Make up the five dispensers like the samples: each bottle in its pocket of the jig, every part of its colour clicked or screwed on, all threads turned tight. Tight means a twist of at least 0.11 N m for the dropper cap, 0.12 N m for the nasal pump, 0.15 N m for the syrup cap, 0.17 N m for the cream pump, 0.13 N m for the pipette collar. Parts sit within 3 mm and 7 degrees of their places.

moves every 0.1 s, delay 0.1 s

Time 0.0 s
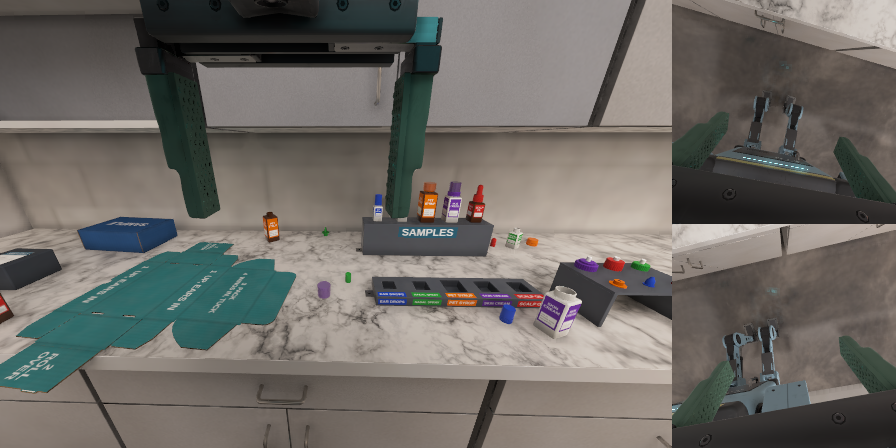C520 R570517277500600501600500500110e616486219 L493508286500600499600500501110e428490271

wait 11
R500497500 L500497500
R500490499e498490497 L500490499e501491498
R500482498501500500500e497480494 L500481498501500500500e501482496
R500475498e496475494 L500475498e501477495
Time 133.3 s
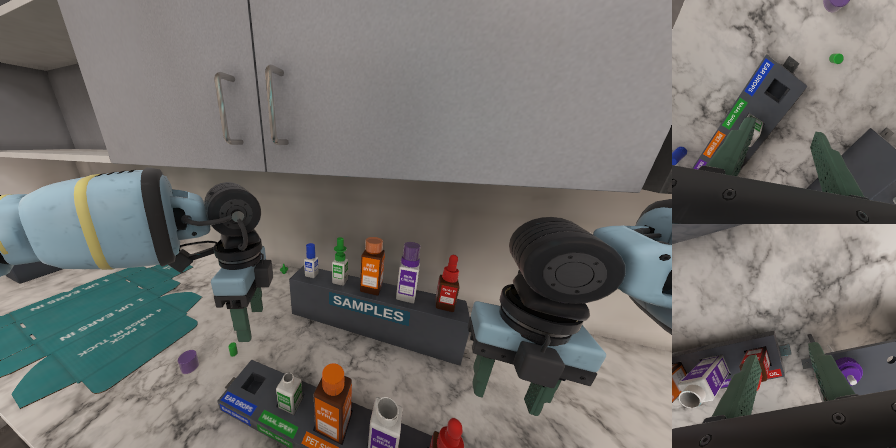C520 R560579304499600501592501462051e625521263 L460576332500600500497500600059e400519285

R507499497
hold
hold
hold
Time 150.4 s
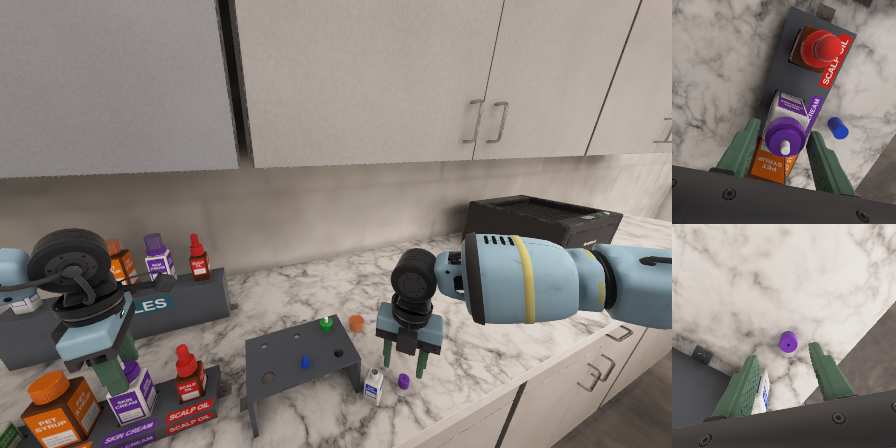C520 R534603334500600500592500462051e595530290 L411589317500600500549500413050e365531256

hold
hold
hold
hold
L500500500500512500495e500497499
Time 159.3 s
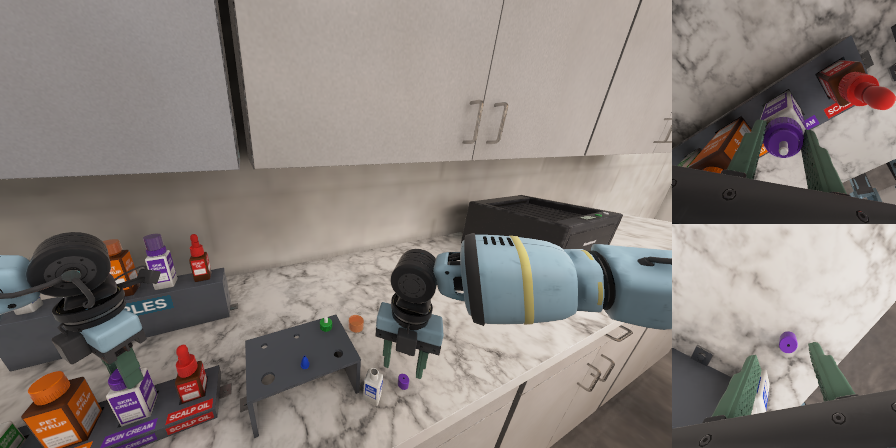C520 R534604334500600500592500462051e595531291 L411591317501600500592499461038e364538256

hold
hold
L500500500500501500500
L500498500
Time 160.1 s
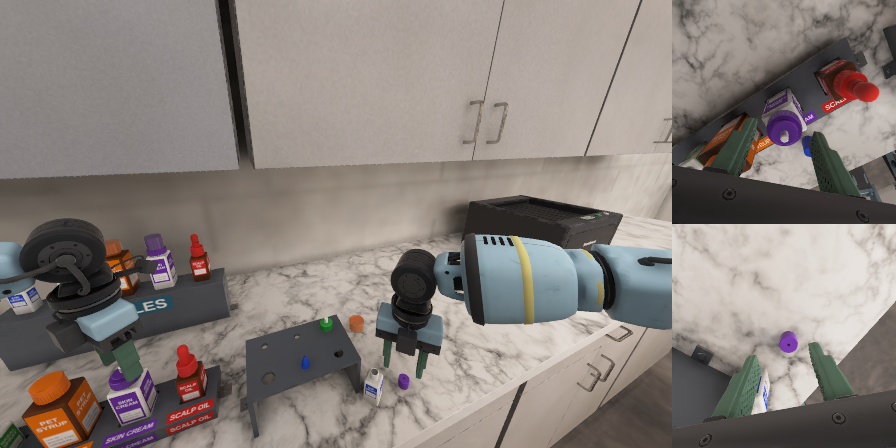C520 R534603334500600500592500462051e595531291 L411584317500600500592500461056e365536257

L517478501500488500500e509486509
L527485502500481500500e513484514
L538491503500474500500e518485520
L546493504500469500500e523485525
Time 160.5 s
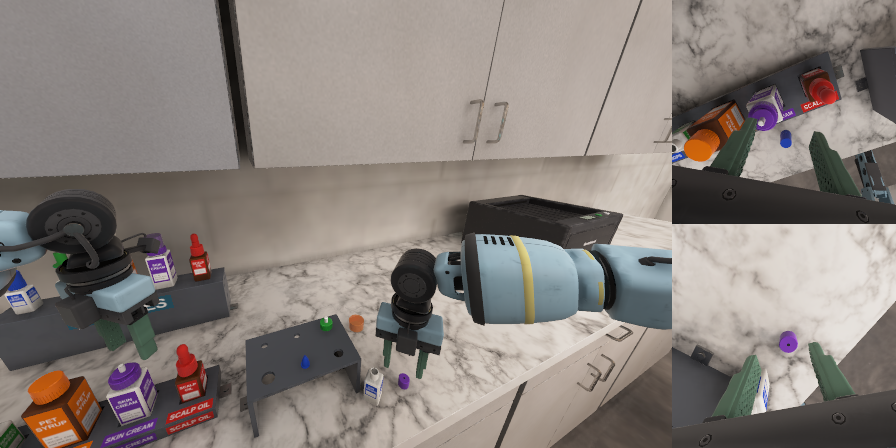C520 R534603334500600500592500462051e595531291 L420575318500600500598500481056e368531261

L550497504500465499500e526485526
L551498504500464499500e528485525
L551503503500464499500e531486525
L551506504500464500500e534488525
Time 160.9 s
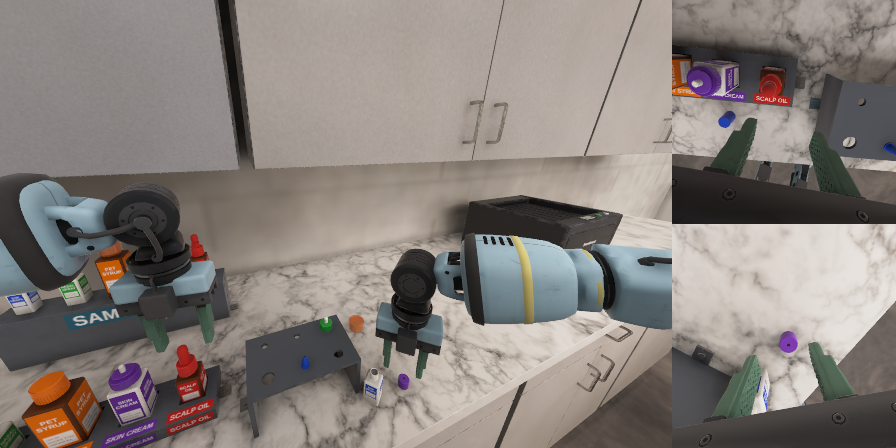C520 R534604334500600500592500462051e595530291 L442574320500600500595500532056e379524272

L551508504500464499500e536490524
L550511504500465499500e537492522
L545511504500467499500e536493519
L539511503500472499500
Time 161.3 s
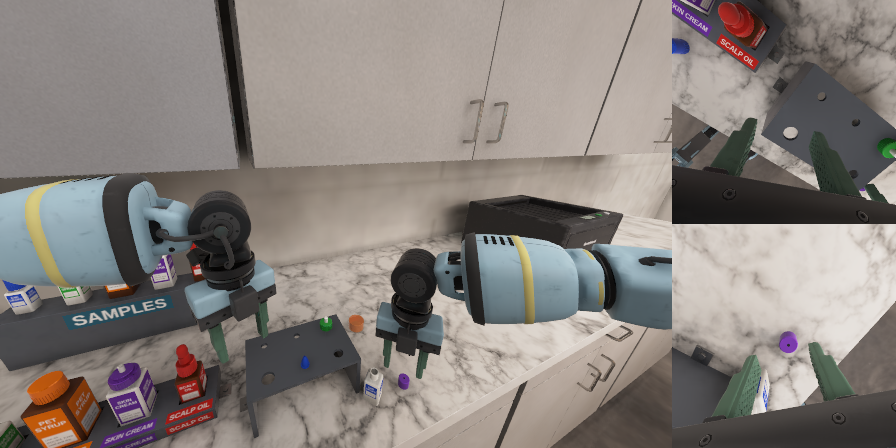C520 R534603334500600500592500462051e595530290 L463577321500600500566500575056e395519282

L530511502501479499500
L519511501500486500500
L509506501500493500500
hold
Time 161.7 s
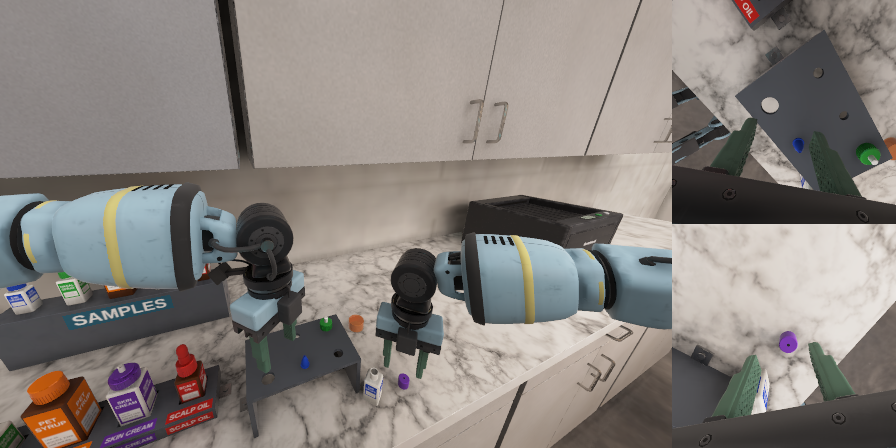C520 R534603334500600500592500462051e595530290 L475582322500600499542501591056e406518287

hold
hold
R502510499500500500489
R503521499
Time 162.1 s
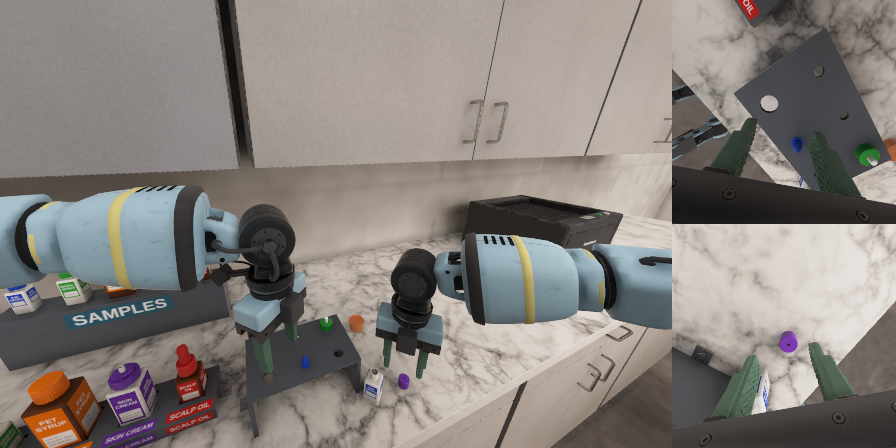C520 R534603334500600501592501462051e595530291 L475582322500600500542500591056e407518288

R502524499e499510503
R501519500e498505502
R500510500
R500503500
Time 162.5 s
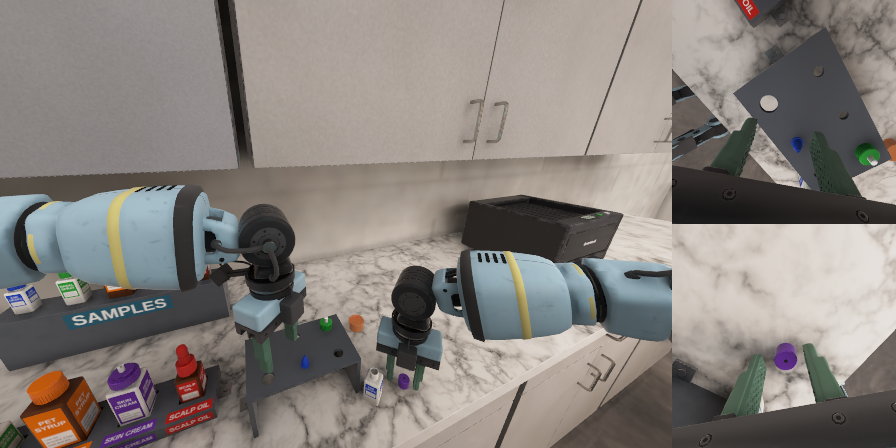C520 R535612333500600500592500462040e595534291 L475582322500600500542500591056e407518288

hold
hold
R500500500500500500460
hold
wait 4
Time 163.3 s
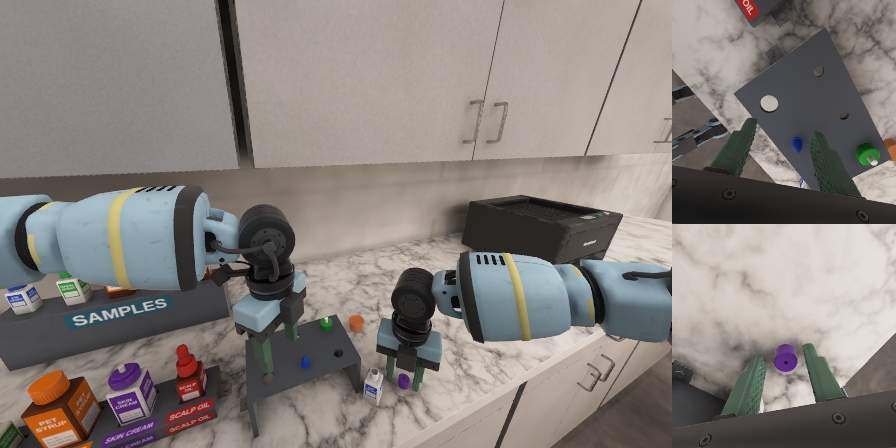C520 R535613333500600501592500462040e595534292 L475582322500600500542500591056e407518288

hold
hold
R501499500
R503490500
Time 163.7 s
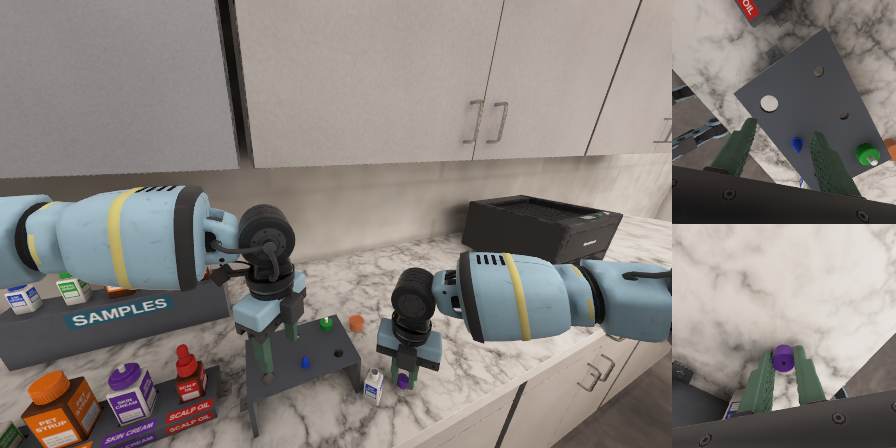C520 R535613333500600500592500462021e595534292 L475582322500600500542500591056e407518288

R507479500 L502500500
R517473499 L512499500
R527473499 L525499501
R538481500 L538499503
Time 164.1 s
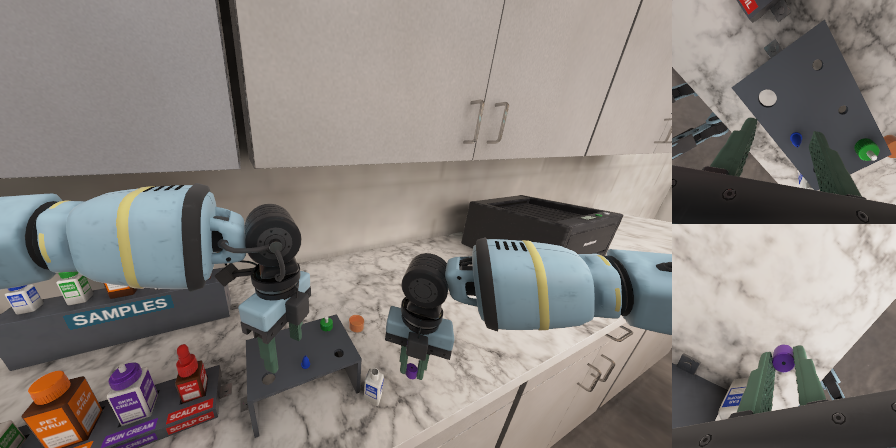C520 R541604333500600501592500462021e599531289 L478582322500600500542500591056e409518288

R544490500e529497481 L547501504
R548497499e530499479 L551505504
R550500499e530503478 L550511504
R550503499e528505478 L548516504
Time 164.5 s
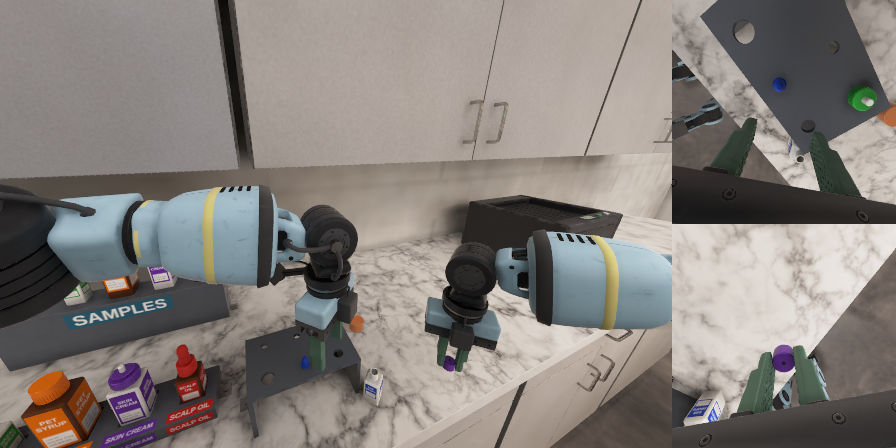C520 R559600333499600501592501462021e611530281 L498583324500600500542500591056e426519293

R547506500 L544519503
R536506500 L533518502500501499500
R525506500 L522515502
R513503500 L510508502
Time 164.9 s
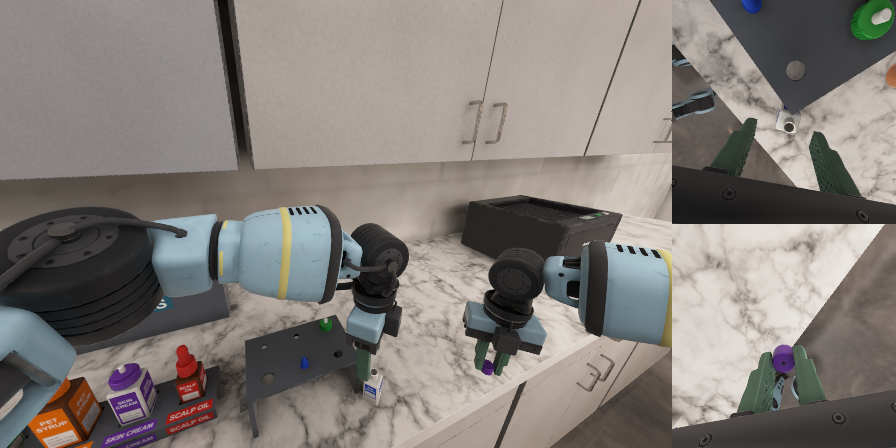C520 R577603332500600500592501462021e622533272 L514591326500600499543501590056e443525296

hold
hold
hold
L500510501501501500500
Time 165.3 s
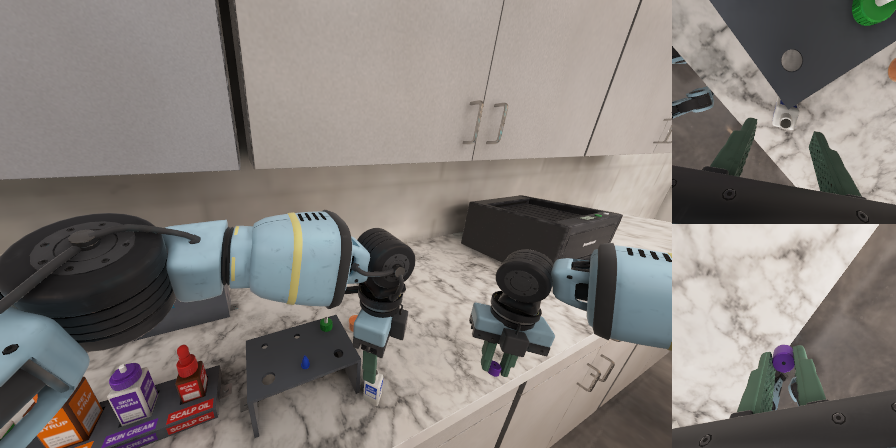C520 R580603332500600500592500462021e624534271 L516593326500600500543500590056e446527296

L501521502
L501527502500501500500
L500527501
L499524500e501509502
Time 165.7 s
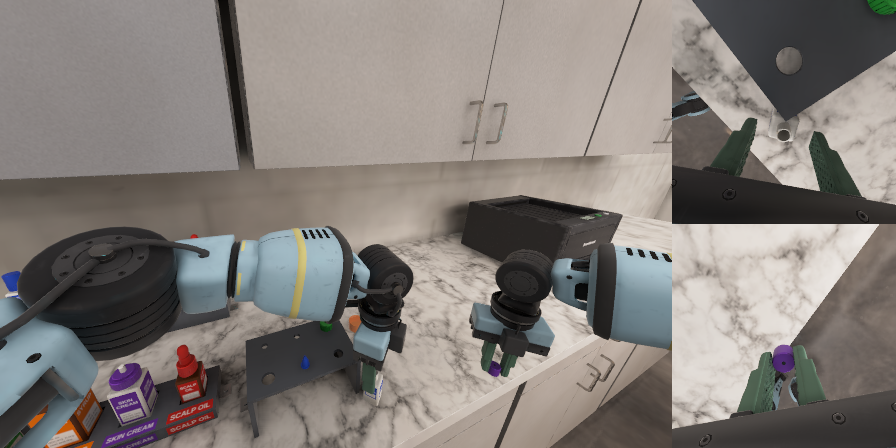C520 R580603332500600500592500462021e623534271 L516601327500600500544500590056e447531297

L500519500
L500510500
hold
hold
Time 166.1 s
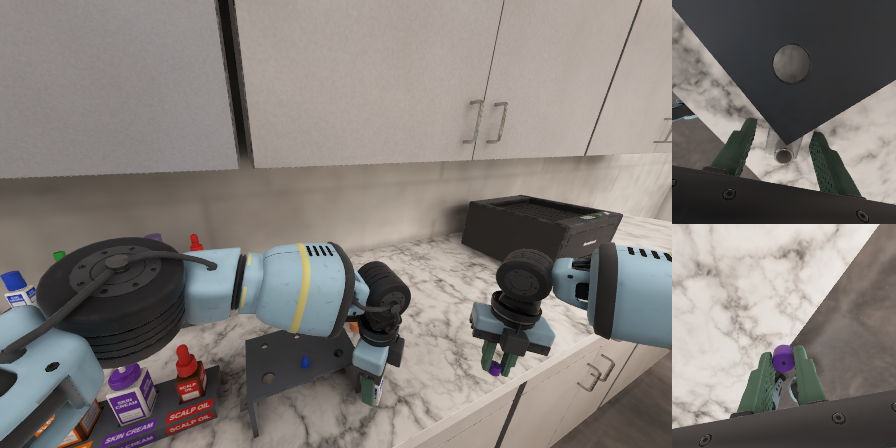C520 R580603332500600500592500462021e623534271 L516608326500600500544500590056e448534297

L500501500500500500471
hold
L500500500
hold
L500498500
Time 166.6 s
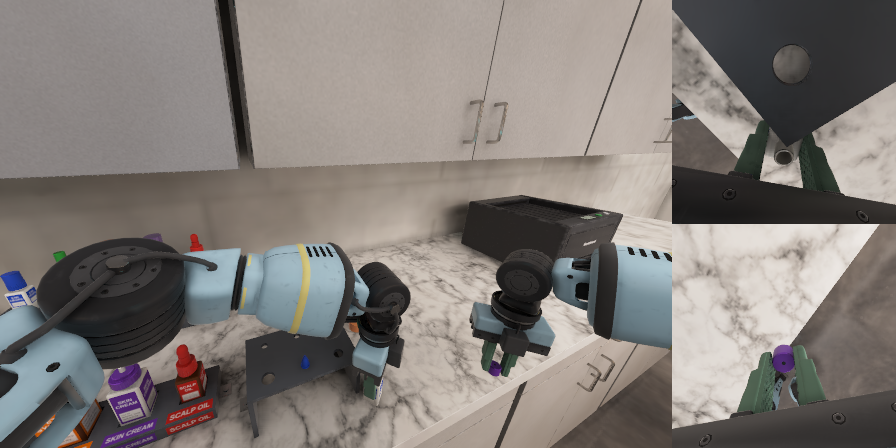C520 R580603332500600500592500462021e623534271 L516608326500600500544500590030e448534298

L500488500
L500474500500500500496
L500460500
L499453500
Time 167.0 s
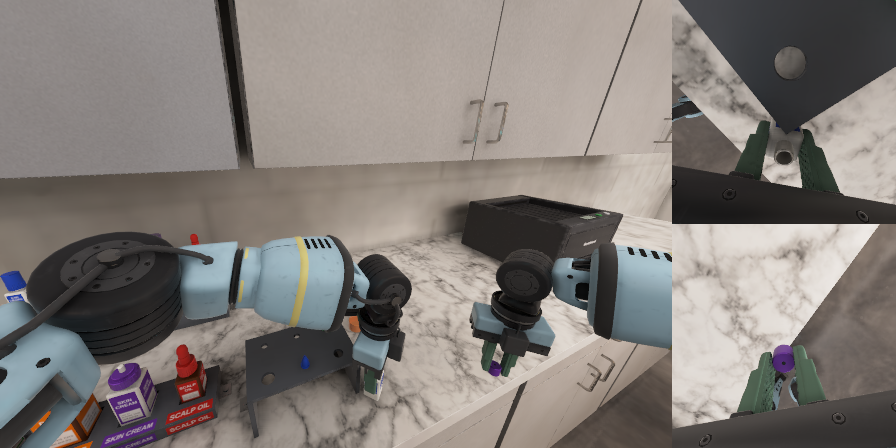C520 R580603332500600500592500462021e623534271 L516602326500600500544500590030e447531297

L498453500500501500500
R498499500 L496458499500502501500
R490495500 L489468500500505501500
R479488500 L480477501499509500500e482486496
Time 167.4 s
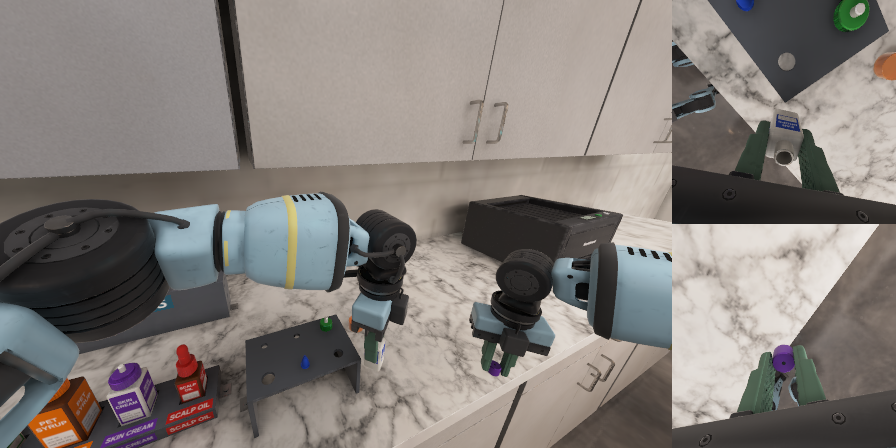C520 R579603332500600500592500462021e623534271 L515583326500600501545499589030e446522294

R468482500 L469484503499513500500
R459478500e480484514 L461485504500517500500
R455478499e474482517 L458487503500518500500
R454478500 L458487503500518500500
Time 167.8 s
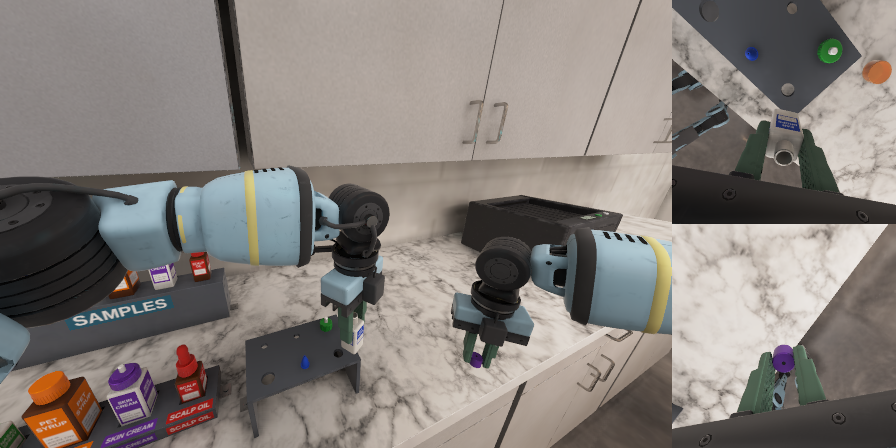C520 R567596332500600500592500462021e617529276 L503575327500600500561500579030e435518293

R455479500 L459490503500518501500
R455480500 L459491503500518501500
R454481500e468486514 L459493503500518500500
R453482500 L458494503500518500500
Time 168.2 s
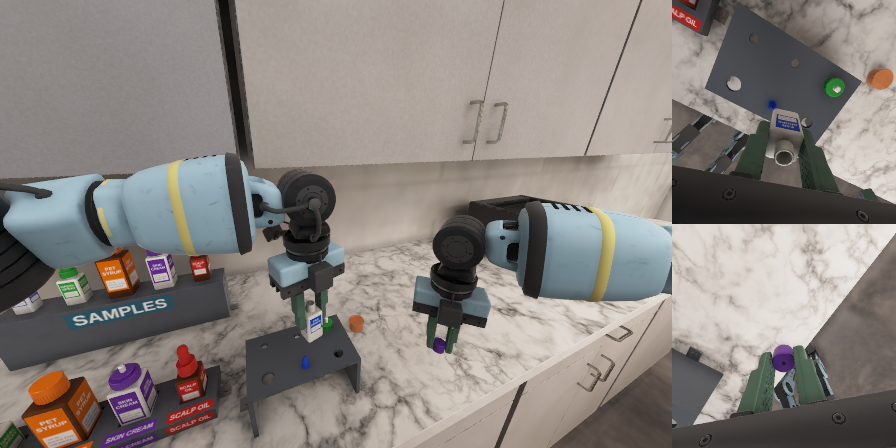C520 R547587332500600500592500462021e605523283 L486570328500600500580500560030e418518291

R452482500 L458495503500518501500
R452484499 L459495503500519501500e470503489
R454485500500500500500 L459496504500519500500e471503488
R456486500 L459497504500518500500e471505487
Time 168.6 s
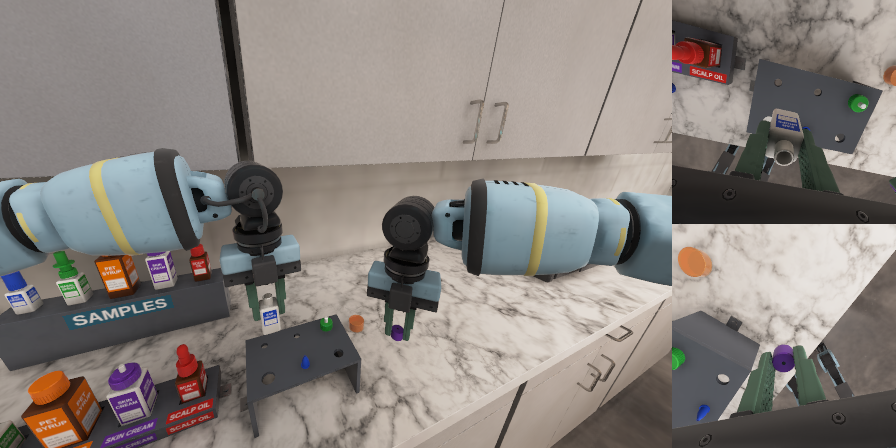C520 R524578332500600500592500462021e585518290 L465567330500600500595500532030e401520285

R464490500 L459498503500517501500e473506487
R474493500 L461499503500517501500
R488497500 L469502502500514501500
R497500500 L478505502500510500500
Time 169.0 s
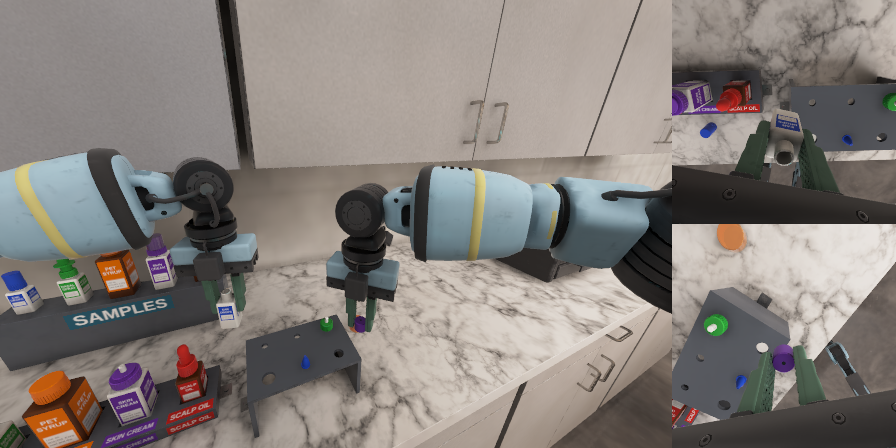C520 R511574333500600500592500462021e575516292 L450567331500600500600500510030e392522281

L489504501500506500500
L496502500
hold
hold
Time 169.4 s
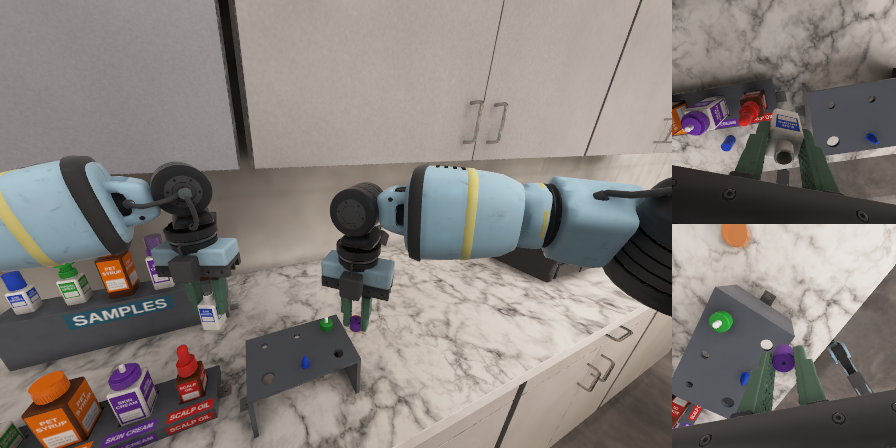C520 R510574332500600500592500462021e575517292 L444568331500600500600500500030e388524279

hold
B500503503
B500508509
B500514515
B500519521
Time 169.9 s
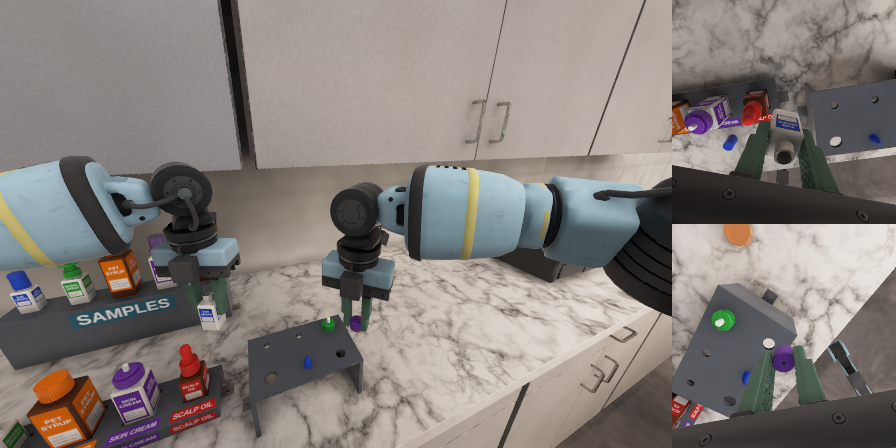C520 R509574333499600500592501462021e574517292 L444568331500600500600500500030e387524279

L498500500 B500524526
B500528531
R499499500 B500531535
B500533538
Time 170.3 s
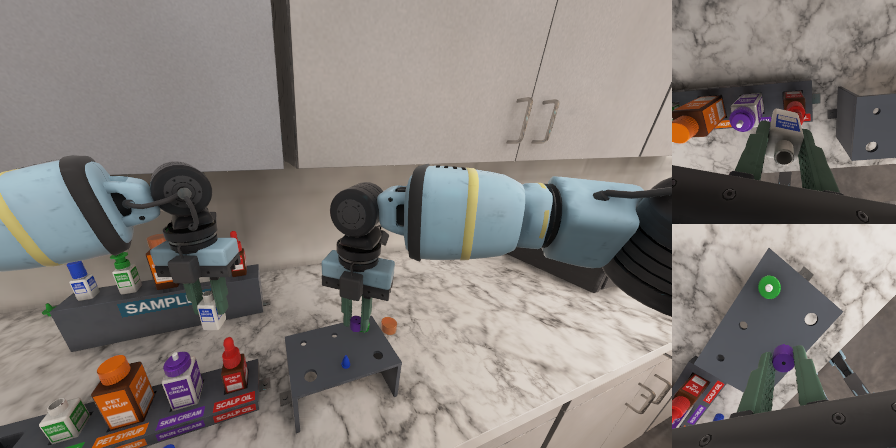C520 R510574332499600500592501462021e574517292 L444568331500600500600500500030e388524279

B499535540
B499536540
B499537540
B500536539
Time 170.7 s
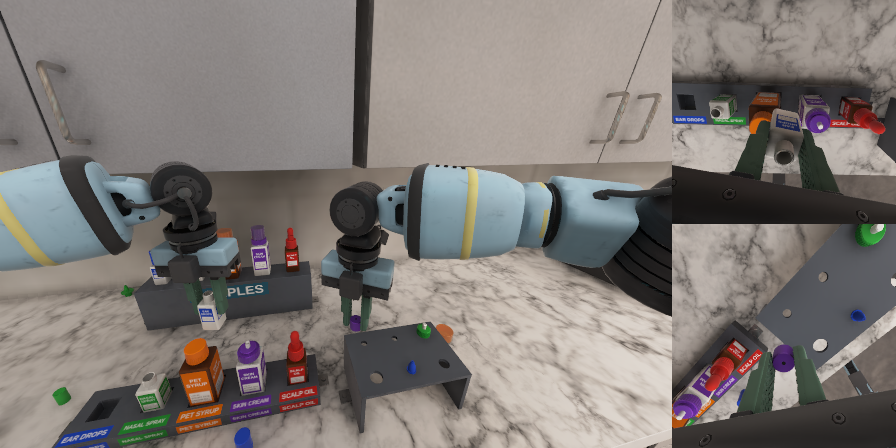C520 R509574332500600500592500462021e574516292 L444568331500600500600500500030e388524279

B500533538
B499530535
B499527530
B500523525
